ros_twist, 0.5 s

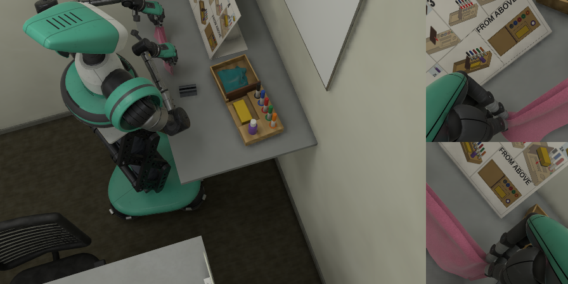R 310 92 131, 0 -1 -100, 100 -6 0, 0, tips 15 39 125, 21 53 126, 5 52 126, -13 47 122, -28 49 109. L 390 283 130, -1 0 -100, -92 39 1, 0, tips 16 -43 125, 22 -55 127, 2 -47 124, -13 -47 121, -28 -49 109. Base. Camera -179 -951 1761, 22 34 -92, 78 -62 -4

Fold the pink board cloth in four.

right_twist: {linear: {x: -0.018, y: 0.004, z: 0.001}, angular: {x: 0.00, y: 0.01, z: 0.02}}
right_gripper: {position: 0.000}
right_thumb: {thumb_x: 0.000, thumb_y: 0.000, thumb_z: 0.000}
right_index: {index_x: 0.000, index_y: 0.000, index_z: 0.000}
right_middle: {middle_x: 0.000, middle_y: 0.000, middle_z: 0.000}
right_ring: {ring_x: 0.000, ring_y: 0.000, ring_z: 0.000}
right_little: {little_x: 0.000, little_y: 0.000, little_z: 0.000}
left_twist: {linear: {x: -0.024, y: 0.004, z: 0.000}, angular: {x: 0.00, y: -0.01, z: 0.02}}
left_gripper: {position: 0.000}
left_thumb: {thumb_x: 0.000, thumb_y: 0.000, thumb_z: 0.000}
left_index: {index_x: 0.000, index_y: 0.000, index_z: 0.000}
left_middle: {middle_x: 0.000, middle_y: 0.000, middle_z: 0.000}
left_ring: {ring_x: 0.000, ring_y: 0.000, ring_z: 0.000}
left_little: {little_x: 0.000, little_y: 0.000, little_z: 0.000}
cmd_vel: {linear: {x: 0.000, y: 0.000}, angular: {z: 0.000}}
